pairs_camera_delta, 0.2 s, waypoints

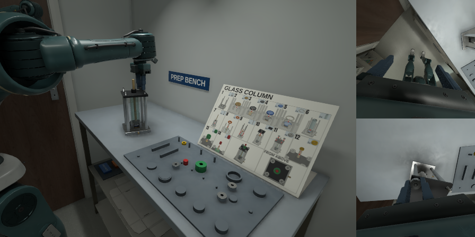R -193 -164 957, -2 93 36, 74 26 -62, 26. L -616 -260 835, -3 93 36, 97 12 -22, 110. Base. Camera 412, 3 -93 -36

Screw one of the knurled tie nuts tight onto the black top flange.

R: position x=-1 y=+0 z=+0 rotation rx=-0.8 ry=+25.2 rz=+9.7 grip=-26 | L: position x=+0 y=+1 z=+0 | base forward=-1 left=+0 turn_left=+0.0
